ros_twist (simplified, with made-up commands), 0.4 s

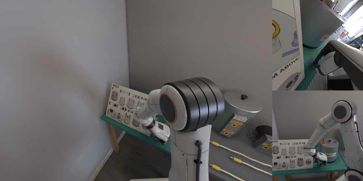R 429 -29 38, 1 0 -100, -20 -98 0, 3, tips 22 47 176, 23 80 178, 9 62 94, -14 58 83, -30 57 75. Base. Camera 28 154 786, 79 -3 -61, -4 -100 0

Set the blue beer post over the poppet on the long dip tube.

twist: {linear: {x: 0.000, y: 0.000, z: 0.178}, angular: {x: 0.00, y: 0.00, z: 0.10}}
gripper: {position: 0.000}
thumb: {thumb_x: 0.000, thumb_y: 0.003, thumb_z: 0.000}
index: {index_x: 0.000, index_y: 0.000, index_z: 0.000}
middle: {middle_x: 0.000, middle_y: 0.004, middle_z: -0.010}
ring: {ring_x: -0.002, ring_y: 0.003, ring_z: -0.006}
little: {little_x: -0.001, little_y: 0.002, little_z: -0.006}
cmd_vel: {linear: {x: 0.000, y: 0.000}, angular: {z: 0.000}}
